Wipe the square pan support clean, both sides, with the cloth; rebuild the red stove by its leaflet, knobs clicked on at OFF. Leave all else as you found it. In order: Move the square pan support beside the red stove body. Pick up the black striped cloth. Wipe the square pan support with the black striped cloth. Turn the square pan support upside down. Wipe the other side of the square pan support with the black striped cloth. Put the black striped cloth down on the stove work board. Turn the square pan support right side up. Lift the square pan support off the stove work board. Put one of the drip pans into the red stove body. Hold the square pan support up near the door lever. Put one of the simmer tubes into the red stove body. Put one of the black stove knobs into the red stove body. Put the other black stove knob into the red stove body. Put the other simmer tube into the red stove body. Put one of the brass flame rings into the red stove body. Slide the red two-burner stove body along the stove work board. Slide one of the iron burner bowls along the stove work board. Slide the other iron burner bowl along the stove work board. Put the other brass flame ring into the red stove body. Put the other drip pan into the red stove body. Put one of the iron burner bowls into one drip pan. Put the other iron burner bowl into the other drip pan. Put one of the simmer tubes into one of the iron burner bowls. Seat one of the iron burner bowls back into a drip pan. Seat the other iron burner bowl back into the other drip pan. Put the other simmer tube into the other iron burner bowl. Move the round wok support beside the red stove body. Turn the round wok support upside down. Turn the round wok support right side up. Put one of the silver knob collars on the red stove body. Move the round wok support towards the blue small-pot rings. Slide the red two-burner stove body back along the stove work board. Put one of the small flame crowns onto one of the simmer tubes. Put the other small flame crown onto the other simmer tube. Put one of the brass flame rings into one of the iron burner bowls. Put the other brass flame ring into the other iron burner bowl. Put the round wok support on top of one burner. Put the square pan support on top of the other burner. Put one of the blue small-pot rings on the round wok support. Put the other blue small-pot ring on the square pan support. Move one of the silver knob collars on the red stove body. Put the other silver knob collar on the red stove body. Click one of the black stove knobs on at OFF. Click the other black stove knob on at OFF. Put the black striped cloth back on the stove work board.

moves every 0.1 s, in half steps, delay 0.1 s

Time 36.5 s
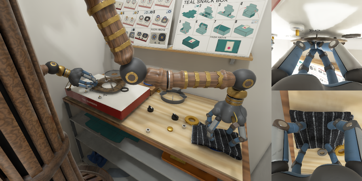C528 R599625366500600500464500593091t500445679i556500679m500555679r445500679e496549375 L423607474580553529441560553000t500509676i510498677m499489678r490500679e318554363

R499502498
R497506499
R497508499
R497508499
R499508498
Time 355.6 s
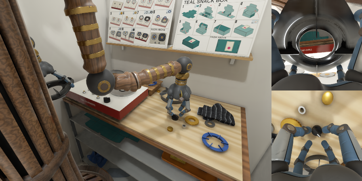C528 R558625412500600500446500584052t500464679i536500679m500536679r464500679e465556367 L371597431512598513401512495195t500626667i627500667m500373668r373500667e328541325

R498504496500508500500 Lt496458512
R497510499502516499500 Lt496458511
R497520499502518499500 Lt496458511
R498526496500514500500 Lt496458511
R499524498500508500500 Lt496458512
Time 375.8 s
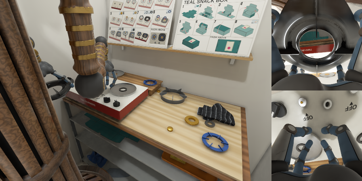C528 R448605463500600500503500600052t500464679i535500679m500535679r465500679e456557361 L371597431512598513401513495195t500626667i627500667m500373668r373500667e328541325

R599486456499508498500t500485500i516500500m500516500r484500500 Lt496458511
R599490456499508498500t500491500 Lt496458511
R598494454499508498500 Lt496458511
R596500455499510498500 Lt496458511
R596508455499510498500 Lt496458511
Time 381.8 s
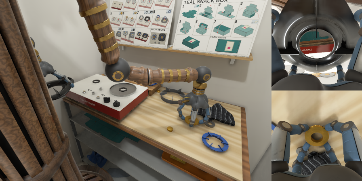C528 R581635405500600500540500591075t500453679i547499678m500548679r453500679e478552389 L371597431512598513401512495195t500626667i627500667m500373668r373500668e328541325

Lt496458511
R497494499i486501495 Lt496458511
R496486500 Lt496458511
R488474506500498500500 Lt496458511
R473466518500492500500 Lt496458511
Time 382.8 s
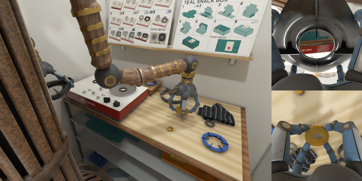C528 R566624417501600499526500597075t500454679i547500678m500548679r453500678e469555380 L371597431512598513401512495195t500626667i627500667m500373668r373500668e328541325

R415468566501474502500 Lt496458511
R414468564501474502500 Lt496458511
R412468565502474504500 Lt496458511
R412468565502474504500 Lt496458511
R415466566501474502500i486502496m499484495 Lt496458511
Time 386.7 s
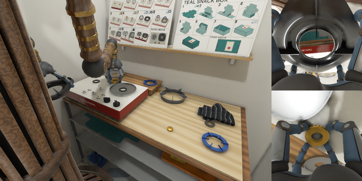C528 R456614504500600500423500563080t500451679i550500679m501551679r450500679e451551400 L371597431512598513401512495195t500626667i627500667m500373668r373500667e328541324

Lt496458511
Lt496458511
Lt496458511
R501494497 Lt496458511
R503488496 Lt496458511
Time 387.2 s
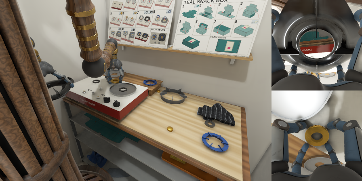C528 R456614504500600500423500563092t500445679i555500679m501556679r445500679e451551400 L371597431512598513401512495195t500626667i627500667m500373668r373500667e328541324

R512480492 Lt496458511
R528474484502502499500 Lt496458511
R547474474503506501500t500495500i505500500m499505500r494500500 Lt496458511
R566476462504508500500t500489500i511500500m499510500r489500500 Lt496458511
R585480455505508497500t500485500i516500500m500515500r484500500 Lt496458511
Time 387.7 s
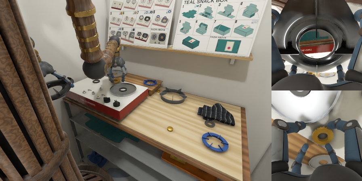C528 R464608500500600502424499565097t500442679i558500679m500559679r442500679e452552397 L371597431512598513401513495195t500626667i627500667m500373668r373500667e328541324

R593484450505510497500t500488500i513500500m500512500 Lt496458511
R594486447506512499500 Lt496458511
R594488447506512499500 Lt496458511
R595488449505510497500 Lt496458511
R597488448505510497500 Lt496458511
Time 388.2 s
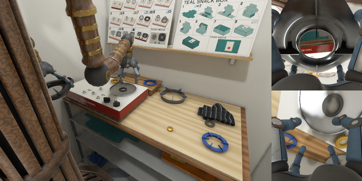C528 R489604487502600508431496572125t500428679i572500679m500572679r428500679e457555385 L371597431512598513401513495195t500626667i627500667m500373668r373500667e328541324

R594492447505510497500 Lt496458511
R594498447505512497500 Lt496458511
R594502447505512497500 Lt496458511
R594508447506510499500 Lt496458511
R595510449508510498500 Lt496458511
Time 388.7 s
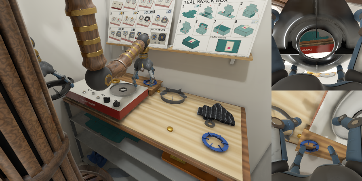C528 R515604473504599513438493578125t500428679i572500679m500572679r428500679e460556377 L371597431512598513401512495195t500626667i627500667m500373668r373500667e328541325

R594512447507512496500 Lt496458511
R594512447505512497500 Lt496458511
R593512448505512497500 Lt496458511
R593512448507512496500 Lt496458511
R594512447507512496500 Lt496458511
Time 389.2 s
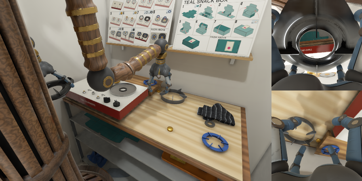C528 R542607459507598518447488584125t500428679i572500679m500572679r428500679e463556375 L371597431512598513401512495195t500626667i627500667m500373668r373500667e328541325

R594510447507512496500 Lt496458511
R593512448505510497500 Lt496458511
R593512448505510497500 Lt496458511
R593512448506512495500 Lt496458511
R593510448506512495500e528490542 Lt496458511
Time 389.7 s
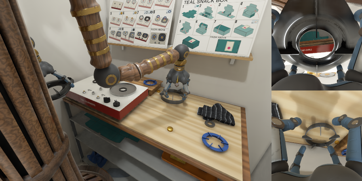C528 R568611445510597523455483588125t500428679i572500679m500572679r428500679e468555381 L371597431512598513401512495195t500626667i627500667m500373668r373500667e328541325

R593510450505512497500 Lt496458511
R592510451505512497500 Lt496458511
R594512447504512495500 Lt496458511
R594512447504512495500 Lt496458511
R594510447504512495500 Lt496458511
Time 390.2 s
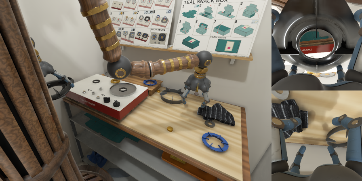C528 R594616432514595528464479591125t500428679i572500679m500572679r428500679e480551393 L371597431512598513401512495195t500626667i627500667m500373668r373500667e328541325

R591510449505512497500 Lt496458511
R590512452505512497500 Lt496458511
R579512457504510495500 Lt496458511
R561514465503508496500 Lt496458511
R539514476501506497500 Lt496458511
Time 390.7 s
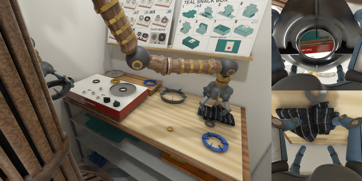C528 R618620419518593532472474592125t500428679i572500679m500572679r428500679e500542399 L371597431512598513401512495195t500626667i627500667m500373668r373500667e328541324

R520510487 Lt496458511
R507504496 Lt496458511
Lt496458511
R497498499 Lt496458511
Lt496458511
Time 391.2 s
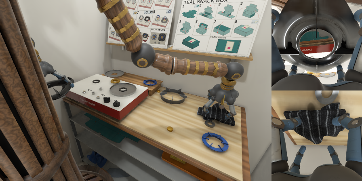C528 R623622417519593531474474593125t500428679i572500679m500572679r428500679e506539399 L371597431512598513401512495195t500626667i627500667m500373668r373500667e328541324

Lt496458511
R499500498 Lt496458511
R499504498502500499500 Lt496458511
R498506496 Lt496458511
R498506496502502499500 Lt496458511
R498506496 Lt496458511
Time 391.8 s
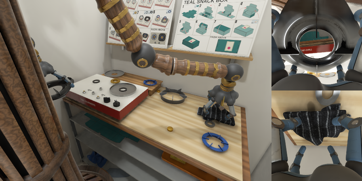C528 R623624416520593532474473593125t500428679i572500679m500572679r428500679e506539398 L371597431512598513401512495195t500626667i627500667m500373668r373500667e328541325

R496508497 Lt496458511
R496510497 Lt496458511
R498510496 Lt496458511
R498508496 Lt496458511
R498508496 Lt496458511
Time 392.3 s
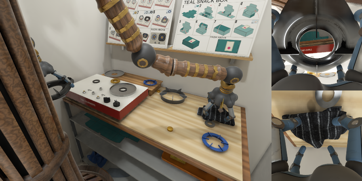C528 R623627416520593532475473593125t500428679i572500679m500572679r428500679e507539398 L371597431512598513401512495195t500626667i627500667m500373668r373500667e328541325

R498508496 Lt496458511
R499510498t500499500i501499500 Lt496458511
R497512499 Lt496458511
R499496498 Lt496458511
Rt500498500i503497501 Lt496458511
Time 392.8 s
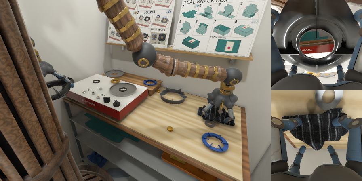C528 R623628416519593532475473593124t500429679i571502678m500572679r428500679e508539397 L371597431512598513401512495195t500626667i627500667m500373668r373500667e328541325

Lt495458511
R497500499t500498500i502497501 Lt495458511
Ri502496501 Lt495458511
Lt495458511
Lt495458511
R498502501 Lt495458511
R503502505i503497500 Lt495458511
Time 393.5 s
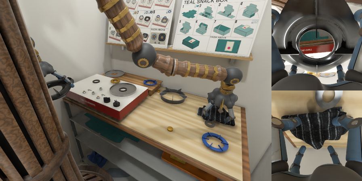C528 R623628416520593532475473593125t500427679i572500679m500572679r428500679e508539397 L371597431512598513401512495195t500626667i627500667m500373668r373500667e328541325

R508502512 Lt495458511
R513500516 Lt495458511
R515498521 Lt495458511
R517496525 Lt495458511
R519494528i499500500 Lt495458511
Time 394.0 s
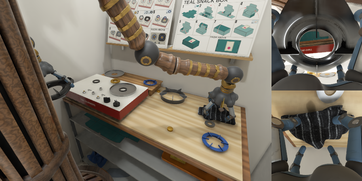C528 R625627419519593532475473593126t500426679i575498679m500572679r428500679e511536398 L371597431512598513401512495195t500626667i627500667m500373668r373500667e328541325

R519494528t500500501i499501500 Lt495458511
R518494527i498502500 Lt495458511
R517492525 Lt495458511
R515492521t500501500 Lt495458511
R514492518i499501500 Lt495458511
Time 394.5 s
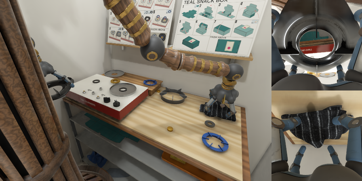C528 R631627427519593532475473593126t500426680i574499679m500572679r428500679e517532401 L371597431512598513401512495195t500626667i627500667m500373668r373500667e328541324

R508496512i499501500 Lt495458511
R504496507 Lt495458511
R501496502i499501500 Lt495458511
Lt495458511
Lt495458511
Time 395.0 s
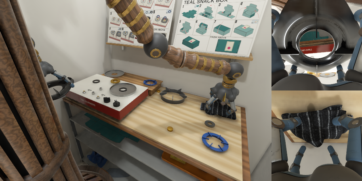C528 R633626430520593532475473593126t500427679i573500679m500572679r428500679e520529401 L371597431512598513401512495195t500626667i627500667m500373668r373500667e328541324

Ri499500500 Lt495458511
R497496499 Lt495458511
R497490499 Lt495458511
R496484497 Lt495458511
R494478492 Lt495458511
R487472484 Lt495458511
R476472467497500499500i500499500 Lt495458511
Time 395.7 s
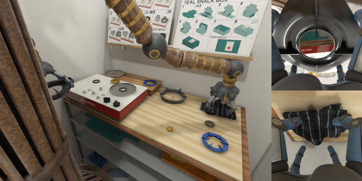C528 R633623429520593532475473593126t500427679i572500679m500572679r428500679e518530402 L371597431512598513401512495195t500626667i627500667m500373668r373500667e328541324

R464480451496500500500 Lt495458511
R454492432496500502500 Lt495458511
R445502418495500503500 Lt495458511
R438506410494502501500 Lt495458511m502566513
R437506408494500501500 Lt495458511
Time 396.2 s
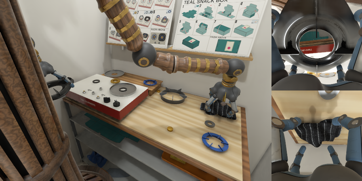C528 R623620415520594528475477594126t500427679i572500679m500572679r428500679e506540398 L371597431512598513401512495195t500626667i627500667m500373668r373500667e328541324

R436508409495500503500e446532465 Lt495458511
R438508410495500503500 Lt495458511
R447508422494500501500 Lt495458511
R455506433494500501500 Lt495458511
R466502452496500502500 Lt495458511
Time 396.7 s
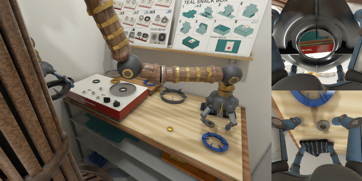C528 R607622392520595523476482595126t500427679i572500679m500572679r428500679e490549387 L371597431512598513401512495195t500626667i627500667m500373668r373500668e328541325

R477502469 Lt495458511
R490500485 Lt495458511
Lt495458511
Lt495458511
Lt495458511
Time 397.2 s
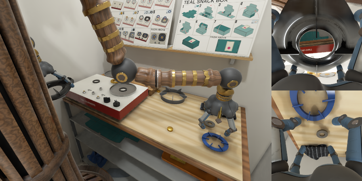C528 R603622384519596521476484596126t500427679i572499679m500572679r428500679e486551383 L371597431512598513401512495195t500626667i627500667m500373668r373500668e328541325

R496498497 Lt495458511
R491500496 Lt495458511
R484504490502500504500 Lt495458511
R474508484504500507500 Lt495458511
R465512480505498509500 Lt495458511m501566512
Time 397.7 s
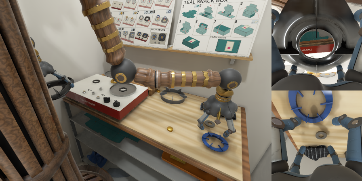C528 R600623383517596522476483596126t500427679i572499679m500572679r428500679e485551382 L371597431512598513401512495195t500626667i627500667m500373668r373500668e328541325

R462516479505498509500 Lt495458511
R468518481504498507500 Lt495458511
R478520487503498505500 Lt495458511
R489520492 Lt495458511
R504516491 Lt495458511
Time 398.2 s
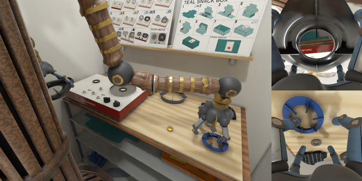C528 R593629379511596525476478595126t500427679i572499679m500572679r428500679e483552379 L371597431512598513401512495195t500626667i627500667m500373667r373500668e328541325

R517512485 Lt495458511
R528504479 Lt495458511
R535500476 Lt495458511
R536498473 Lt495458511
R537498472 Lt495458511
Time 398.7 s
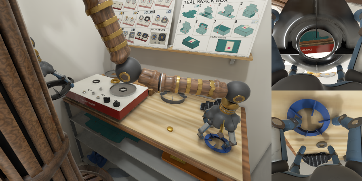C528 R599631374510596525476478594124t500428679i572499679m500572679r428500679e491550381 L371597431512598513401512495195t500626667i627500667m500373667r373500668e328541325

R537498472t500499499 Lt495458511
R537498472 Lt495458511
R534498474 Lt495458511
R530498476t500498500 Lt495458511
R522496482 Lt495458511
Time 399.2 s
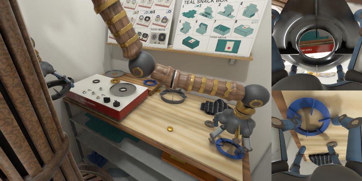C528 R609631367510596525476478594125t500428678i572499679m500572679r428500679e504544382 L371597431512598513401512495195t500626667i627500667m500373667r373500668e328541325

R514494488 Lt495458511
R504484495t500500501 Lt495458511
R498470501e499498512 Lt495458511
R495462503t500501500 Lt495458511
R495466503 Lt495458511
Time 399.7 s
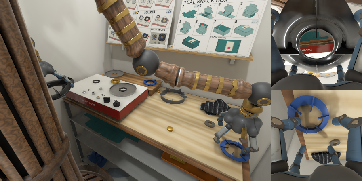C528 R612627365511596525476478595126t500427679i572499679m500572679r428500679e508542382 L371597431512598513401512495195t500626667i627500667m500373667r373500668e328541325

R496480500 Lt495458511
Lt495458511
R497498499 Lt495458511
Lt495458511
R497496499 Lt495458511
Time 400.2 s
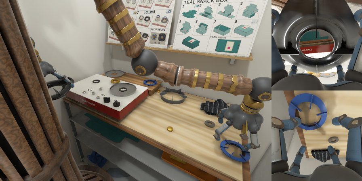C528 R612624366510596525476478595125t500427679i572499679m500572679r428500679e507543383 L371597431512598513401512495195t500626667i627500667m500373667r373500668e328541325

R492492502 Lt495458511
R484488508t500497500i503501500m500503500r497500500 Lt495458511
R467484519498500501500t500492500i508501500m500509500r491500500 Lt495458511
R448480531t500487500i514500500m500514500r486500500 Lt495458511
R429480545497500499500t500484500i517500500m500517500r483500500 Lt495458511
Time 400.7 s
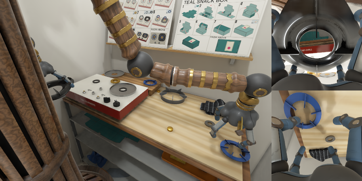C528 R607621369510597524476479595136t500422679i577500679m500578679r422500679e503545384 L371597431512598513401512495195t500626667i627500667m500373667r373500668e328541325

R414482555497500499500t500483500i518500500m500518500r483500500 Lt495458511
R407484559498500501500t500483500i518500500m500518500r483500500 Lt495458511
R404486558498500501500t500482500i517500500m500517500r482500500 Lt495458511
R404486558498500501500t500490500i512500499m500512499r487500499 Lt495458511
R405486560499500503500t500493499 Lt495458511
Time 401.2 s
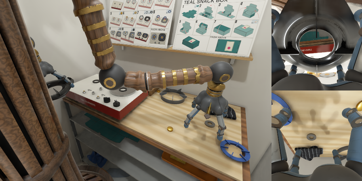C528 R584617384512597520477484596193t500393679i606500679m500606680r394500679e475555375 L371597431512598513401512495195t500626667i627500667m500373667r373500668e328541325

R405486560499500503500t500498500i502500500 Lt495458511
R405486560499500503500 Lt495458511
R405486560499500503500 Lt495458511
R404486563498498501500 Lt495458511
R404486563498498501500 Lt495458511
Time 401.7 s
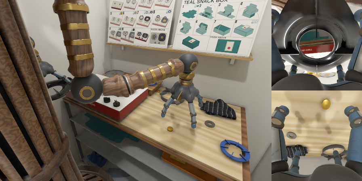C528 R559613400512598516478487597195t500390679i610500679m500609679r390500679e455556353 L371597431512598513401512495195t500626667i627500667m500373667r373500668e328541325

R403486561499500503500 Lt495458511
R405484560497500504500 Lt495458511
R406484562496500502500 Lt495458511
R406486562496500502500 Lt495458511
R406486562 Lt495458511
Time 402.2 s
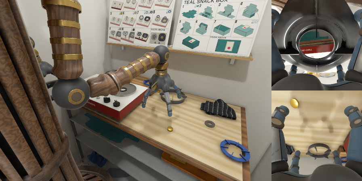C528 R533609417512599513478490597195t500390679i610500679m500609679r390500679e448553341 L371597431512598513401512495195t500626667i627500667m500373667r373500668e328541325

R406486562498500501500 Lt495458511
R405486560496500502500 Lt495458511
R405486560496500502500 Lt495458511
R408488561496500502500 Lt495458511
R406492562496498502500 Lt495458511
